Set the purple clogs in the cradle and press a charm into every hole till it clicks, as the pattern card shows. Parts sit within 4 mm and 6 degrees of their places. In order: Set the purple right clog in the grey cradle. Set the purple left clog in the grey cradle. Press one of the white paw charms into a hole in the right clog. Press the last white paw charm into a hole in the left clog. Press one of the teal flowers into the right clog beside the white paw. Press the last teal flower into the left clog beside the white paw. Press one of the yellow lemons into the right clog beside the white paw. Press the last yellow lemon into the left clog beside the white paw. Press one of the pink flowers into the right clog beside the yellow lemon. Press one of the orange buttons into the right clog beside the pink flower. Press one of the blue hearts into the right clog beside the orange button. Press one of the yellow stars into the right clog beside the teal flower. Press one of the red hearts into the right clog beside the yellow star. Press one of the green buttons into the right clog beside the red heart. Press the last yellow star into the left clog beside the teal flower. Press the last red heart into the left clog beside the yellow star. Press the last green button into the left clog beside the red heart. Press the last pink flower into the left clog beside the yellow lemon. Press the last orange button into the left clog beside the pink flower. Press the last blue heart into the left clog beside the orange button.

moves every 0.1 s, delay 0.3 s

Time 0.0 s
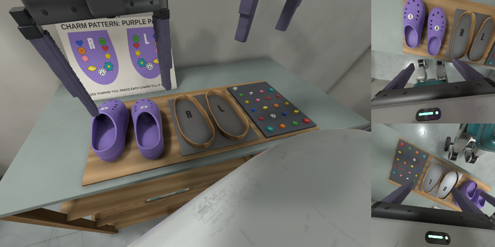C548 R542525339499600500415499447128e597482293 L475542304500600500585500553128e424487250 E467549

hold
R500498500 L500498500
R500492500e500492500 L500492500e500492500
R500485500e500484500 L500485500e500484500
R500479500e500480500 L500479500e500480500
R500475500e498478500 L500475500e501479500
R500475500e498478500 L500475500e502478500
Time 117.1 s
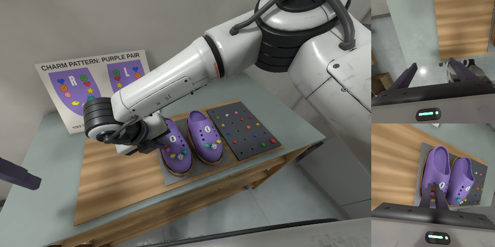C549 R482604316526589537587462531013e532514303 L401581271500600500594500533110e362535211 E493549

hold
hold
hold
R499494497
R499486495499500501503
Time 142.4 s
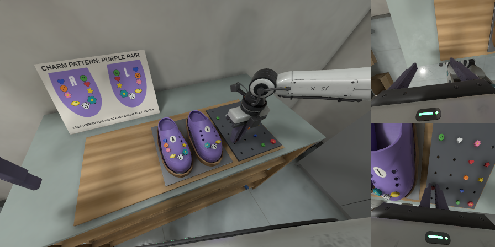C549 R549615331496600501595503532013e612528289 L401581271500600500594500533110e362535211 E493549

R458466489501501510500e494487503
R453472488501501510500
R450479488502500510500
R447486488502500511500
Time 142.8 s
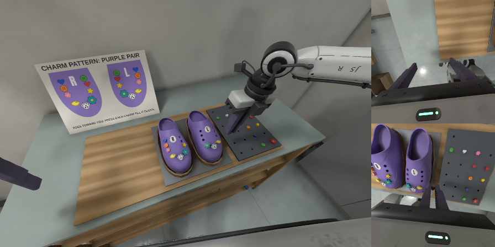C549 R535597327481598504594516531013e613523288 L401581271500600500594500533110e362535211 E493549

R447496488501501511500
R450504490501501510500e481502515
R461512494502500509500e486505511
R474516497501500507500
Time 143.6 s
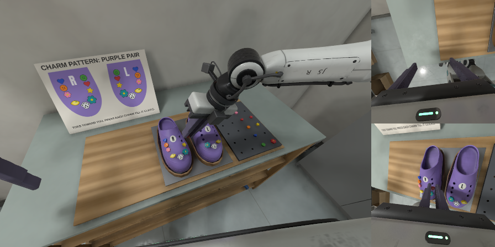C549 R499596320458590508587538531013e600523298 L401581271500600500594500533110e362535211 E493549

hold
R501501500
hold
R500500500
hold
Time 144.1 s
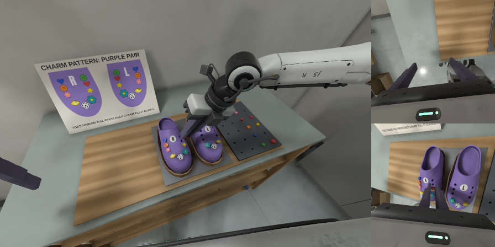C549 R499596320458590508587538531013e600524298 L401581271500600500594500533110e362535211 E493549

hold
R497505501501500501490
R494511502
R493513501500500500500
R494512501
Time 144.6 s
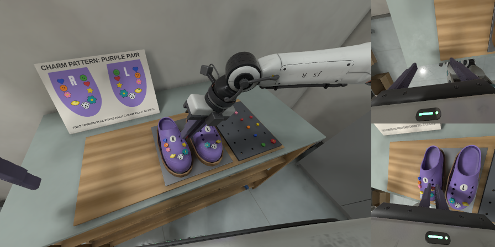C549 R499596321458590508587538531013e600524298 L401581271500600500594500533110e362535211 E493549

R495511501
R495510501
R497506501
hold
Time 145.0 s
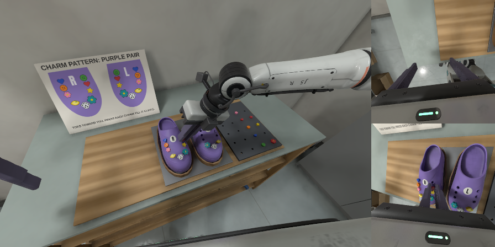C549 R496603321458590508587538531013e597527301 L401581271500600500594500533110e362535211 E493549

hold
R496507500
R495510501
R495511501
R495510500
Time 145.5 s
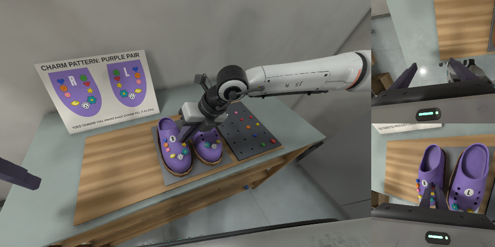C549 R495603322458590508587538531013e596527301 L401581271500600500594500533110e362535211 E493549

R499503500
R502496499
R502494499
R502495499
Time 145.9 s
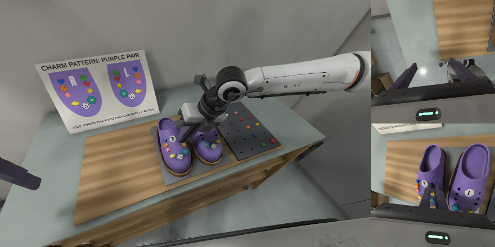C549 R495604322458590509587538531013e596528301 L401581271500600500594500533110e362535211 E493549

hold
hold
hold
hold
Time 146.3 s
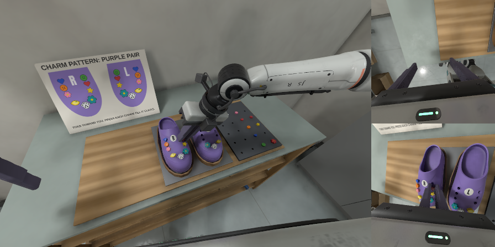C549 R496602321458590508587538531013e597527301 L401581271500600500594500533110e362535211 E493549

hold
R499504501
R498508501
R499507500
R499504500500500500510
R499504500499500500508
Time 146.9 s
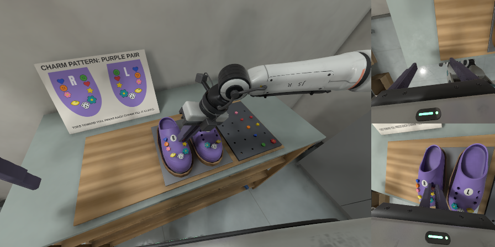C549 R496603321458590508587538531013e597528301 L401581271500600500594500533110e362535211 E493549

hold
R500504500500500499500
Re498496501
hold
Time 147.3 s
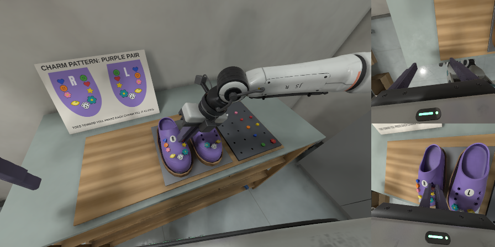C549 R495604322457590508587539531013e597528301 L401581271500600500594500533110e362535211 E493549

hold
hold
R502496499
R507488500499500498505
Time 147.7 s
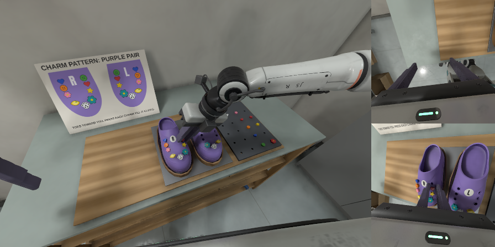C549 R496604322457590509587538531020e596527301 L401581271500600500594500533110e362535211 E493549

R517477506499500496500
R525470514499500494500
R530473523499499493500
R532480530498499492500
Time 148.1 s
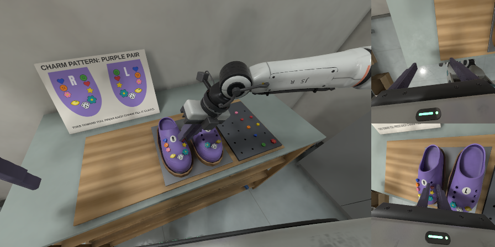C549 R500598322460591508588536531021e599524299 L401581271500600500594500533110e362535211 E493549

R533488535498500492500
R532494537499500492500
R531500539499499492500
R530506540499499492500
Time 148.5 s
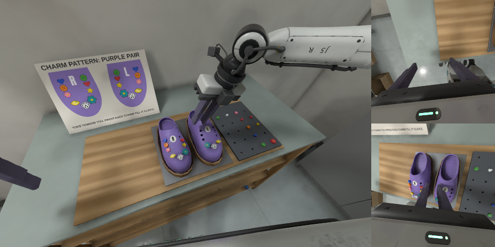C549 R512589333469595506591528531025e601520297 L401581271500600500594500533110e362535211 E493549

R529513539499500492500
R528519537499500491500
R525527534500500491500e480506511
R520534529500499492500
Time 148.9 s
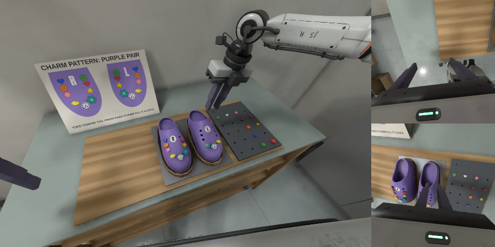C549 R526590350480598503593518531025e598521299 L401581271500600500594500533110e362535211 E493549

R516539522500499492500
R512542515500500493500
R506536509500500494500
R503527504500500495500
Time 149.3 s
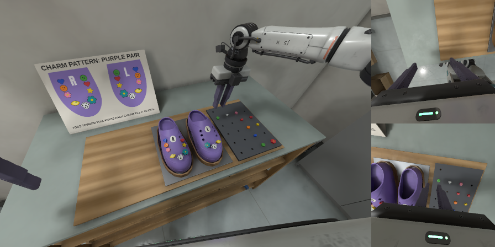C549 R536603364492600500594508532025e589525304 L401581271500600500594500533110e362535211 E493549

R501515501
R500506500
R500502500
hold
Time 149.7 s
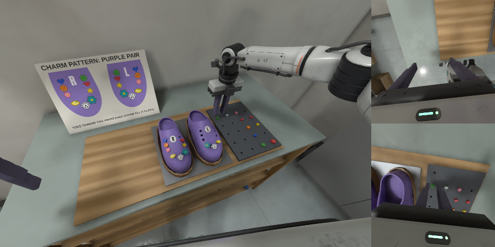C549 R538617367500600499595500532025e582532308 L401581271500600500594500533110e362535211 E493549

hold
hold
R500500500
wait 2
R500506500
R499511500
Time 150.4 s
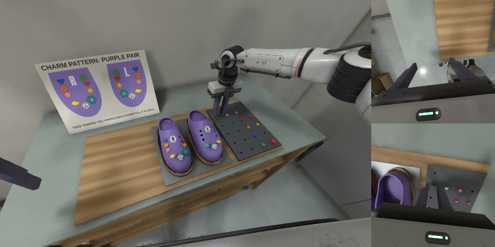C549 R538618367500600500595500532025e581533308 L401581271500600500594500533110e362535211 E493549

R499512499
R500509499
R500506500
hold
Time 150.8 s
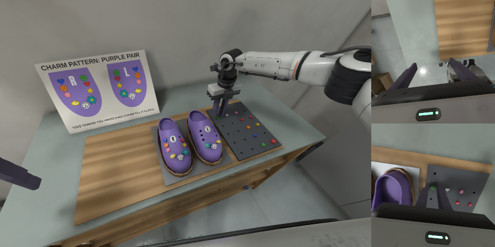C549 R538621367500600500595500532025e581534308 L401581271500600500594500533110e362535211 E493549

hold
R500499500500500500474
hold
R500500500
hold
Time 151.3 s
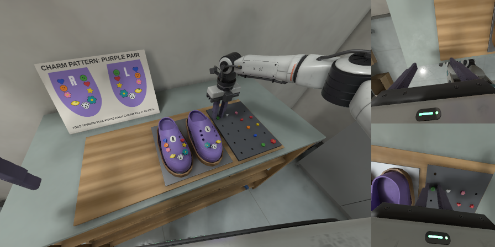C549 R538623367500600500595500532025e581535308 L401581271500600500594500533110e362535211 E493549

hold
hold
hold
hold
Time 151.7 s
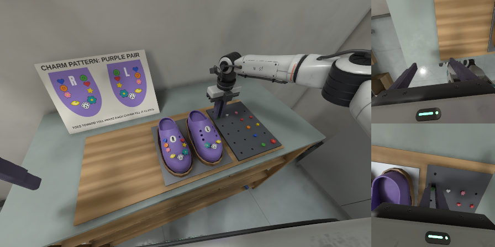C549 R538623367500600500595500532013e581535308 L401581271500600500594500533110e362535211 E493549

R500492500
R499482499501500502509
R496469497501500505500
R493459494501501507500
R488454488501501509500
R482456481500500510500
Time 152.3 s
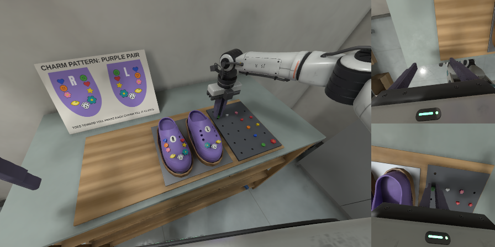C549 R538619367499600501595501532013e582533307 L401581271500600500594500533110e362535211 E493549

R476463473500500510500
R471471467500501510500e518487489
R468479464501501510500e517490489
R466487462501501510500e514495491
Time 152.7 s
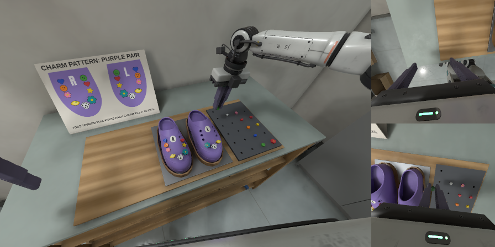C549 R533600362486599503594512532014e591526303 L401581271500600500594500533110e362535211 E493549

R465494461500500510500
R464500460500500510500
R464506461500501510500
R467508465500501509500
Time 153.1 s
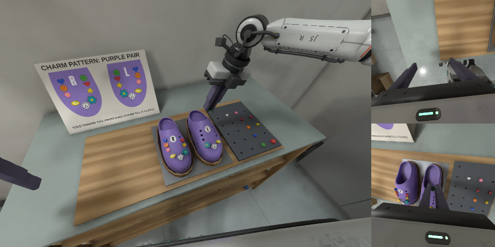C549 R517590344470595506591527531014e600521298 L401581271500600500594500533110e362535211 E493549

R473510473500500508500
R480511481501500506500
R489508491
R496504498500500501500
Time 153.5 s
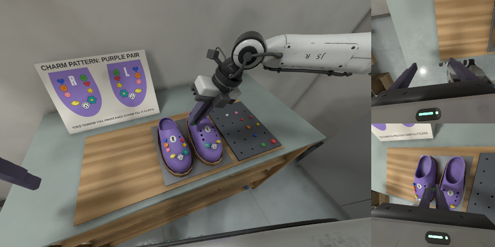C549 R502592328457590507587539530014e601524298 L401581271500600500594500533110e362535211 E493549

R499502500
hold
R500501501
hold
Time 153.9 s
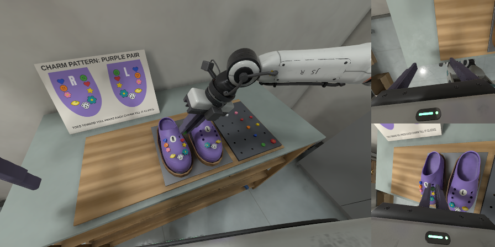C549 R497595324454588507585542530014e600525298 L401581271500600500594500533110e362535211 E493549

hold
hold
R497505500500500500490
R494510501
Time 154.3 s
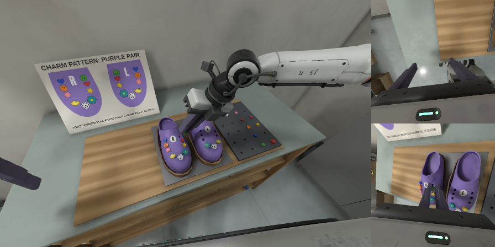C549 R497595325454588507586542530014e600525298 L401581271500600500594500533110e362535211 E493549

R493512502
R493512502
R494511502
R495509501
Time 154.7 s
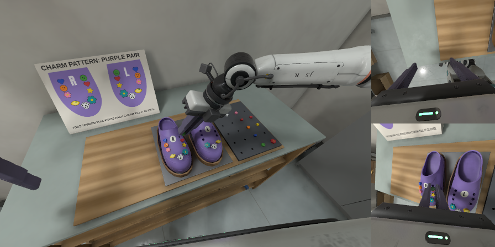C549 R496597325454588507586542530013e599526299 L401581271500600500594500533110e362535211 E493549

R497506500e496499502
hold
R498504501
hold
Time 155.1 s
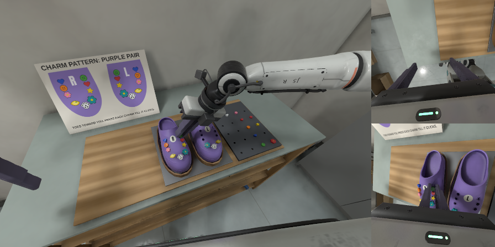C549 R493602325454588507586542530013e596528301 L401581271500600500594500533110e362535211 E493549

hold
R496507501
R494510501
R494510501
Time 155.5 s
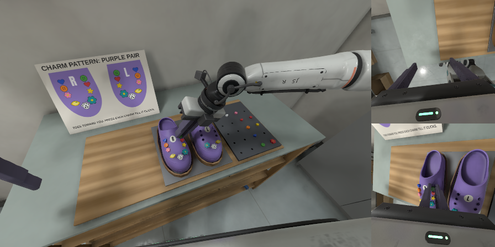C549 R493602326454588507586542530013e596528301 L401581271500600500594500533110e362535211 E493549

R496509501
R499502500
R502496500
R502494500
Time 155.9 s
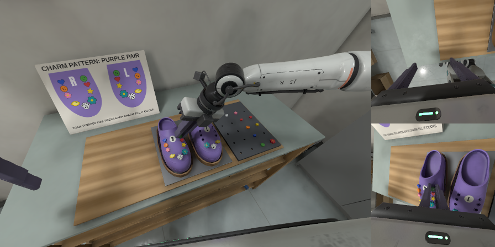C549 R493603326454588507586542530013e595528302 L401581271500600500594500533110e362535211 E493549

R502495500
hold
R501499500
hold
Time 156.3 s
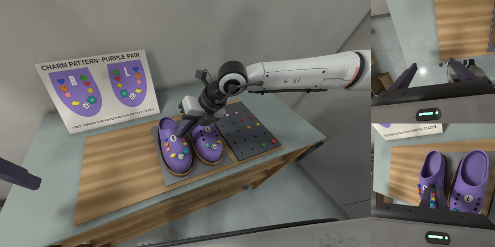C549 R494601325454588507586542530013e597528301 L401581271500600500594500533110e362535211 E493549

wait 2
R500503500
R499506500
R499505499
R500502500500500500510
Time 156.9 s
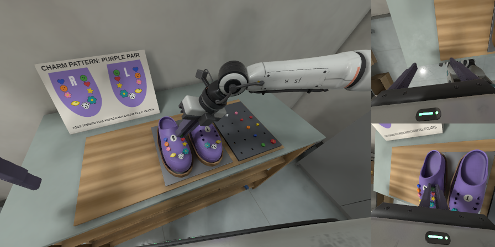C549 R494601325453588508585543530013e597528301 L401581271500600500594500533110e362535211 E493549

R500502500500500500508
hold
hold
hold
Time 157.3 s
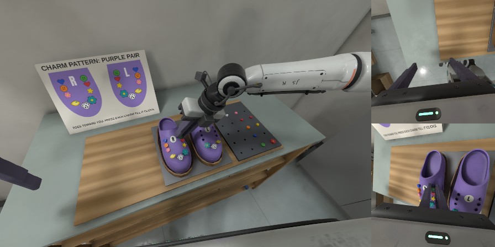C549 R493603325453588508585543530013e596528301 L401581271500600500594500533110e362535211 E493549

hold
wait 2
R503493499500499499500
R510485500500499498504
R523478504499500496500
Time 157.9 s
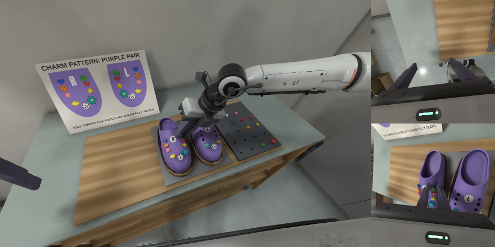C549 R494603325453588508585543530021e596528301 L401581271500600500594500533110e362535211 E493549

R535476508499500494500
R544483512499499493500
R549493515499499493500e520494484
R551500516499500493500
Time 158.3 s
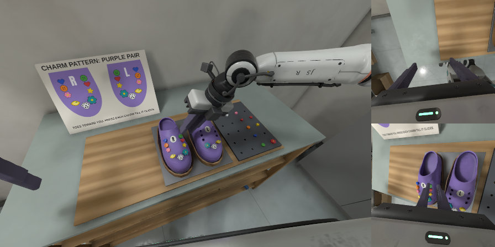C549 R503594327458591507588538530022e602524297 L401581271500600500594500533110e362535211 E493549

R552504517499500492500
R551507518498499492500
R550510518498499492500
R550512518499500492500
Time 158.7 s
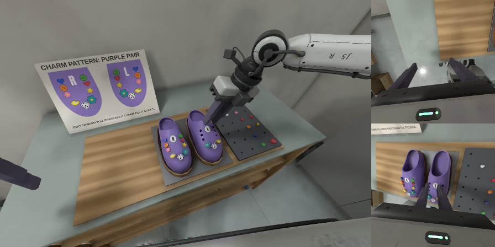C549 R523592333467594506590530530025e609523291 L401581271500600500594500533110e362535211 E493549

R550514518500500492500
R549515518499499492500e505501495
R548517518499499492500
R547518518500500492500
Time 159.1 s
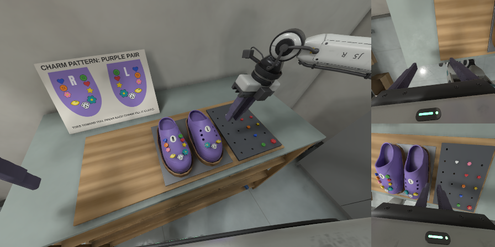C549 R545597341478597503593520531025e614525287 L401581271500600500594500533110e362535211 E493549

R547520517500500492500
R545523517499499492500
R541524516499499492500
R530524511500500494500
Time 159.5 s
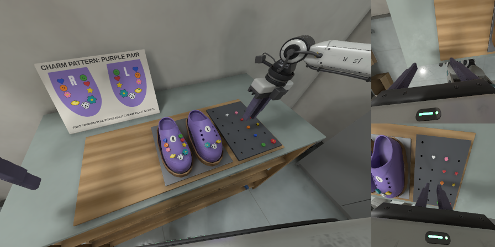C549 R570606349490600501594509532025e616528285 L401581271500600500594500533110e362535211 E493549

R518521507500500496500
R509513504500500497500
R502506501
hold
